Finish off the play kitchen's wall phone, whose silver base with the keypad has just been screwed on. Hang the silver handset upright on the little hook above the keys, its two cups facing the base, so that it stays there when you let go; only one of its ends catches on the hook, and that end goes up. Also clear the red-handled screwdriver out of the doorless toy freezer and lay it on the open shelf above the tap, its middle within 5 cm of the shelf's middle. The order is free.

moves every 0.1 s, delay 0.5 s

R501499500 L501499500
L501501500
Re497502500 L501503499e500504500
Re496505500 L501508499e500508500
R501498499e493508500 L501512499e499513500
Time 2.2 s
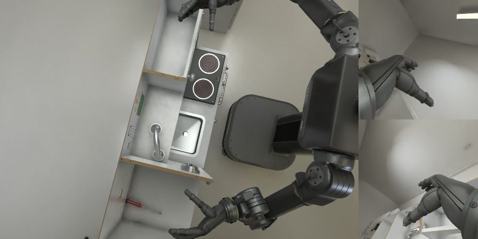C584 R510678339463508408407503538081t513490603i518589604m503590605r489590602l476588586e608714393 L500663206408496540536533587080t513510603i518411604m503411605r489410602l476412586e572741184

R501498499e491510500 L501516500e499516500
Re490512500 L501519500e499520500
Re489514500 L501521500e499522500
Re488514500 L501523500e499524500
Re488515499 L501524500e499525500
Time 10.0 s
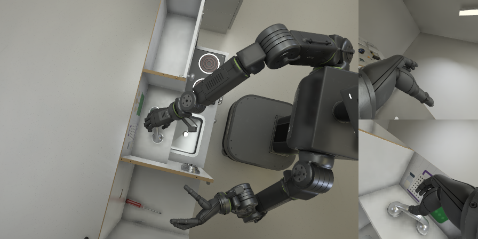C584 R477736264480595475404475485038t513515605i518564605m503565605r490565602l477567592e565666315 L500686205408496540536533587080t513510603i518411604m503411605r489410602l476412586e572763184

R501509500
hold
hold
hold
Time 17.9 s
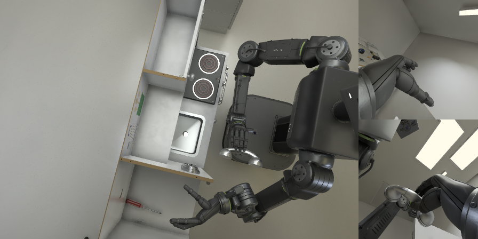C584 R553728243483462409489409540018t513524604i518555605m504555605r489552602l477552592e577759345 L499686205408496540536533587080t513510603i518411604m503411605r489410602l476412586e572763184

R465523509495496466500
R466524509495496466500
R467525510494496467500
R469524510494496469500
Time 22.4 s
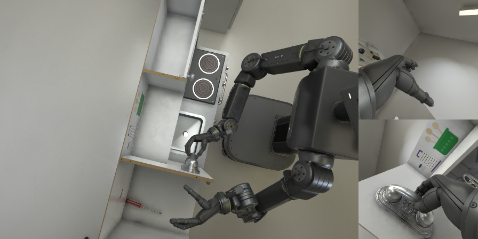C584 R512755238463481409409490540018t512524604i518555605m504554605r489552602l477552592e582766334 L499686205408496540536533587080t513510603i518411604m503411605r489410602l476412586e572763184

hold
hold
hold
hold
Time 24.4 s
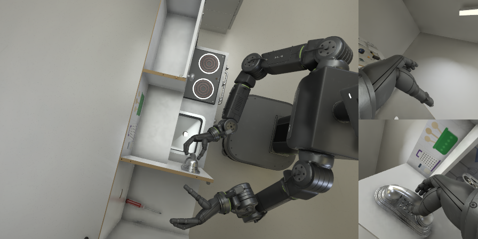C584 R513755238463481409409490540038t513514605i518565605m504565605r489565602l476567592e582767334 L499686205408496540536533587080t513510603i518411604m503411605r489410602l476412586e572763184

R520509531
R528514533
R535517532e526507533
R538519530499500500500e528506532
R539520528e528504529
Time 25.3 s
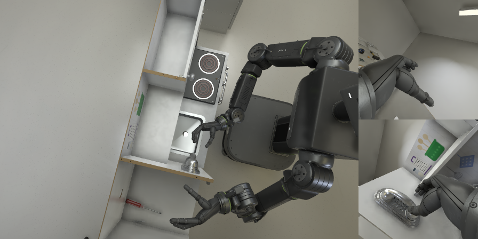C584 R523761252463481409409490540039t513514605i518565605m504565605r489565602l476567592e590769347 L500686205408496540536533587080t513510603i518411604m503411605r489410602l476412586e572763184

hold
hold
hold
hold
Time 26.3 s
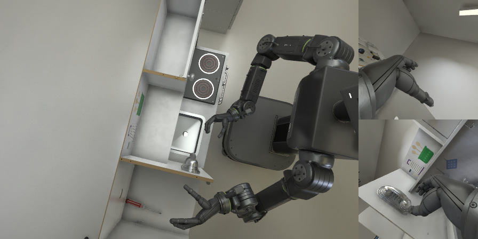C584 R536768261463480409409490540039t513514605i518565605m504565605r489565602l476567592e601771358 L499686205408496540536533587080t513510603i518411604m503411605r489410602l476412586e572763184

L457543472496493484500t500489500i500510500m500512500r500512500l500508501e499494491
L459548472495493483500t500495500i500511500m500505500r500505500l500506500
L463552474495493483500t500497500i500505500m500505500r500504500l500505500
L466555476495493483500t500497500i500504500l500505500
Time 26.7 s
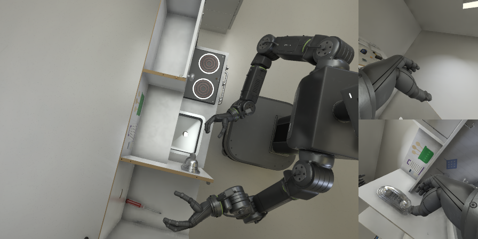C584 R536768261463480409409490540039t513514605i518565605m504565605r489565602l476567592e601771358 L492691201407503537536532588064t513499605i518424606m503422605r490421602l476421590e572763183

L470559480495493484500t500493499i500504499m500503499e499501503
L473562484494493485500t500499500i500502500m500501500e498502505
L477565488494493485500t500501500e498505508
L480566491494493486500t500502500e497507511
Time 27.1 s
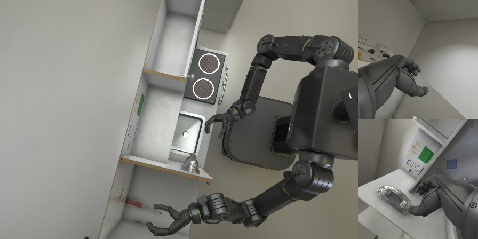C584 R536768261463481409409490540039t513514605i518565605m504565605r489565602l476567592e601771358 L477705191407521530535530589040t513487605i518434606m503435605r490435602l477431592e572761180

L483568494494494486500e498508513
L486568496494494487500e498508515
L489569497493495488500e498508515
L491569497493495488500e498509516
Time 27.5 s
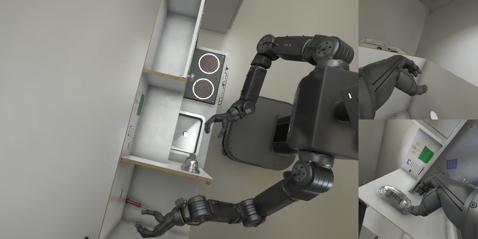C584 R536768261463481409409490540039t513514605i518565605m504565605r489565602l476567592e601771358 L465726183411540521534528590031t513482604i518438605m503438605r490436602l477435592e572761181

L494566498494496489500e498508515
L497562498494497490500e497507515
L499554499495497492500e497506514
L500546500496498493500
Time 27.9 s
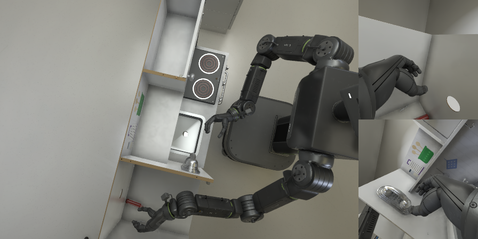C584 R536768261463481409409490540039t513514605i518565605m504565605r489565602l476567592e601771358 L459750180417555511532529590034t513484604i518438606m503438605r490436602l477435592e571763185

L501535501497498495500
L501526501497499496500
L501514500498499498500
L501506500
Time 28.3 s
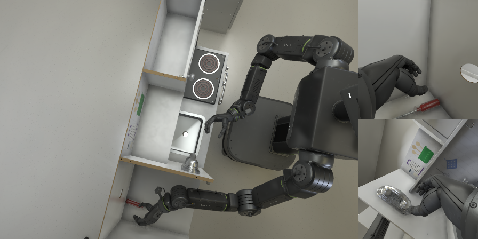C584 R536768261463481409409490540039t513514605i518565605m504565605r489565602l476567592e601771358 L456774178425566502531532589034t513484604i518438606m503438605r490436602l477435592e571766190

hold
hold
hold
hold
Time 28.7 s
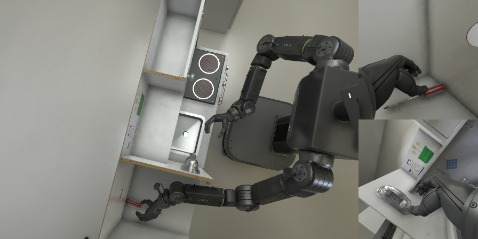C584 R536768261463481409409490540039t513514605i518565605m504565605r489565602l476567592e601771358 L456789178430571498532534589034t513484604i518438606m503438605r490436602l477435592e570768194

L501498501
L501497501
L502497501
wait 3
L497506501500499500500
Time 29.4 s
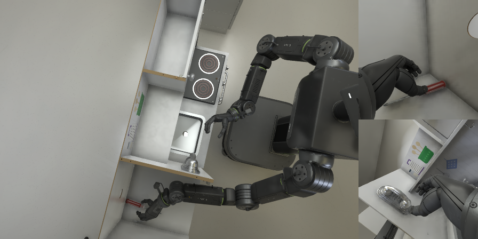C584 R536768261463480409409490540039t513514605i518565605m504565605r489565602l476567592e601771358 L456790178431572497531534589034t513484604i518438606m503438605r490436602l477435592e570768194

L493514501
L490522501500498500500
L489525500
L490523500
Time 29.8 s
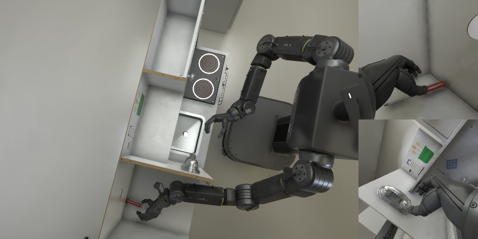C584 R536768261463480409409490540039t513514605i518565605m504565605r489565602l476567592e601771358 L457790178431572497531534589034t513484604i518438606m503438605r490436602l477435592e570768194

L493518500
L497511501
L499504501
hold
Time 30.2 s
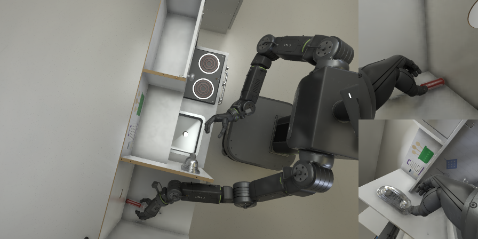C584 R536768261463481409409490540039t513514605i518565605m504565605r489565602l476567592e601771358 L454795178431572496530534589034t513484604i518438606m503438605r490436602l477435592e568768197

hold
Lt498502501
hold
L502497500t497503501
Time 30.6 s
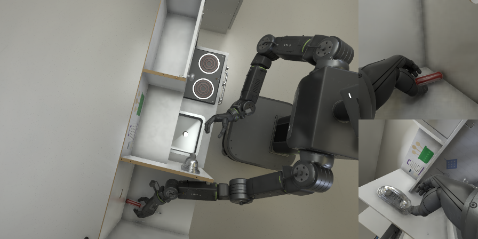C584 R536768261463480409409490540039t513514605i518565605m504565605r489565602l476567592e601771358 L451801178431572496530534589032t514483604i518438606m503438605r490436602l477435592e563766200

L504492500
L508484500
L511476501
L512473501t500500499e512502487
L511475501t501499500
L508480501t501499500
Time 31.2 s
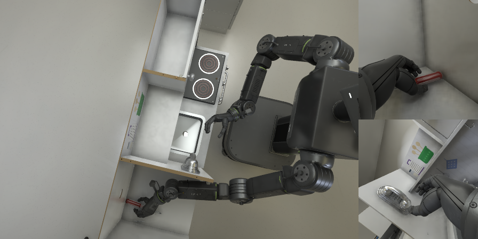C584 R536768261463480409409490540039t513514605i518565605m504565605r489565602l476567592e601771358 L451801178431572496530534589032t514483605i518438606m503438605r490436602l477435592e563766201

hold
hold
hold
hold
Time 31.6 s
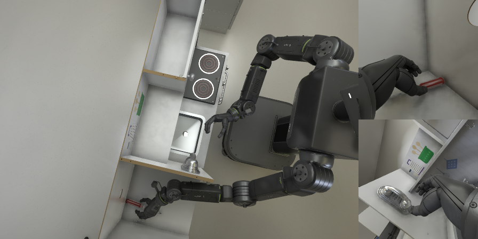C584 R536768261463480409409490540039t513514605i518565605m504565605r489565602l476567592e601771358 L454794178431572495529534589034t512485605i518438606m503438605r490436602l477435592e567768198

L498506500
L495514500
L492521500
L491524500
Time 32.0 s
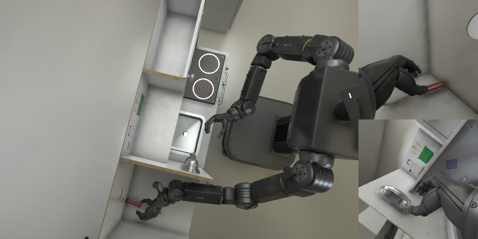C584 R536768261463480409409490540039t513514605i518565605m504565605r489565602l476567592e601771358 L456790178431572496530534589033t512484605i518438606m503438605r490436602l477435592e569768196

L492522500
L494517500
L497511500
hold
hold
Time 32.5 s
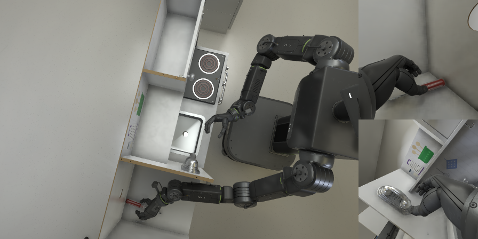C584 R536768261463481409409490540039t513514605i518565605m504565605r489565602l476567592e601771358 L454794178431572496530534589033t512484605i518438606m503438605r490436602l477435592e567768197

hold
Lt498502500
Lt498503500
L502497500
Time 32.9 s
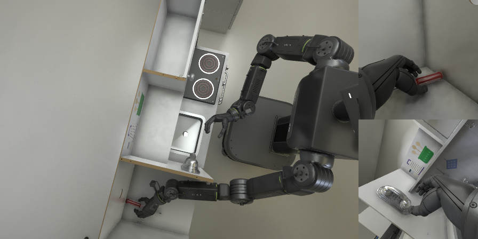C584 R536768261463480409409490540039t513514605i518565605m504565605r489565602l476567592e601771358 L451801178431572496530534589033t513483605i518438606m503438605r490436602l477435592e564766200

L504492500t497504500
L508484500
L511475501t499501500
L512473502
L511475502t501499500e510502488
L508481501t501499500
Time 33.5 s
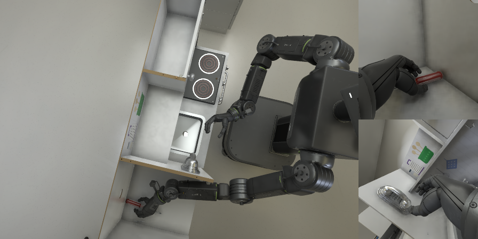C584 R536768261463480409409490540039t513514605i518565605m504565605r489565602l476567592e601771358 L451801178431572496530534589032t514482604i518438606m503438605r490436602l477435592e564766200

hold
hold
L501498500
hold
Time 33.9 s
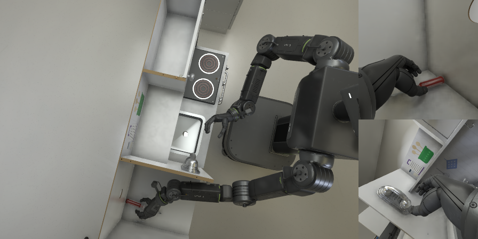C584 R536768261463480409409490540039t513514605i518565605m504565605r489565602l476567592e601771358 L454795178431572495530534589035t512485605i518438606m503438605r490436602l477435592e567768198

hold
L498506500
L495514500499501500500
L492521500
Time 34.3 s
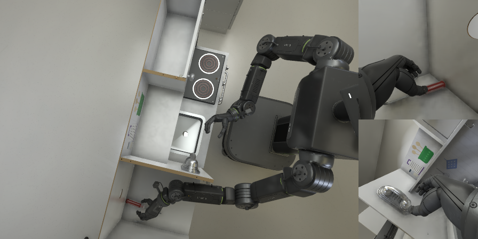C584 R536768261463480409409490540039t513514605i518565605m504565605r489565602l476567592e601771358 L456790178431572496530534589034t512485605i518438606m503438605r490436602l477435592e569768195

L490524500
L491522501
L493518501
L497510500
hold
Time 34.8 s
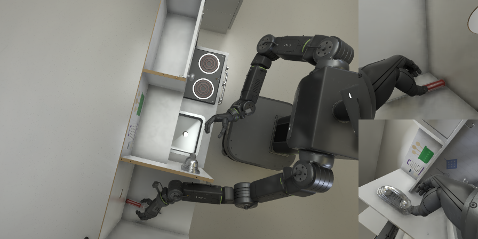C584 R536768261463480409409490540039t513514605i518565605m504565605r489565602l476567592e601771358 L455793178431572495530535589034t512485605i518438606m503438605r490436602l477435592e568768196

hold
hold
Lt498498500i500504500m500503500r500503500l500503500
Lt498496500i500506500m500505500r500505500l500505500
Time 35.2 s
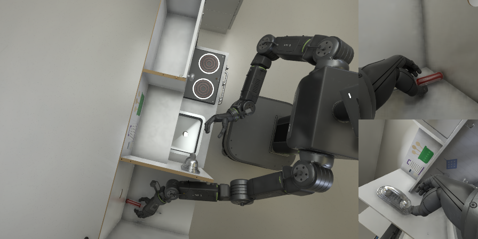C584 R536768261463481409409490540039t513514605i518565605m504565605r489565602l476567592e601771358 L452801178431572496530535589034t513484604i518438606m503438605r490436602l477435592e564767200

Li500506500m500505500r500505500l500505500
Lt498496500i500506500m500505500r500505500l500505500
Lt499496500i500506500m500505500r500505500l500505500
Li500506500m500505500r500505500l500505500
Lt499497499i500503499m500501499r500507500l500507500
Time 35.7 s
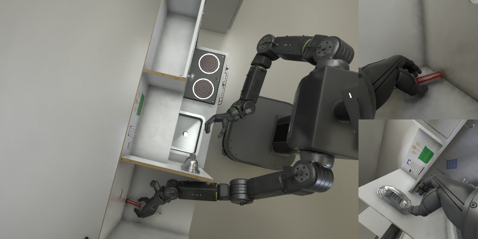C584 R536768261463480409409490540039t513514605i518565605m504565605r489565602l476567592e601771358 L452801178431572496531535589030t514482604i518440606m503439605r490438602l477437592e564767200

Lt500489497i500506497m500502498
L500500501t501482494i500509496m500504498
Lt502480494i499509497m500505498
Li499510497m500506498r500504499
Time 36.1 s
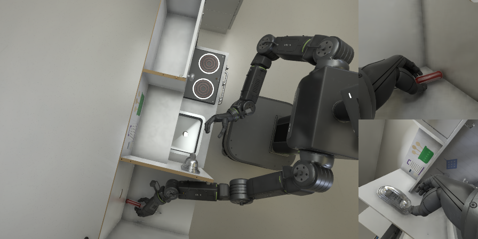C584 R536768261463480409409490540039t513514605i518565605m504565605r489565602l476567592e601771358 L452801178431572496530535589021t514479605i518446606m503445606r490445602l477444592e564767200

Li499511497
hold
L501500501t501483494
hold
